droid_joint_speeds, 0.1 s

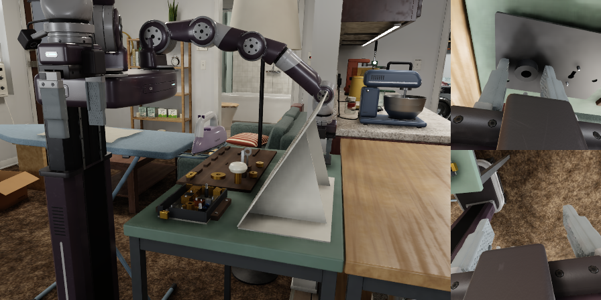R joints 66 13 20 117 1 31 -68, 190 -477 248, 1 1 -100, 0 -100 -1, 94. L joints 3 84 9 35 -17 52 -87, 615 264 35, 2 23 -97, -100 9 0, 44. Torso joints 871. Base. Camera 532 -983 352, -19 95 -25, 98 20 1

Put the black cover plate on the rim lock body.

[0.00, 0.00, 0.00, 0.00, 0.00, 0.00, 0.00, 0.00, 0.00, 0.00, 0.00, 0.00, -0.01, 0.00, 0.01, 1.00, 0.000, 0.000, 0.000, 0.00]
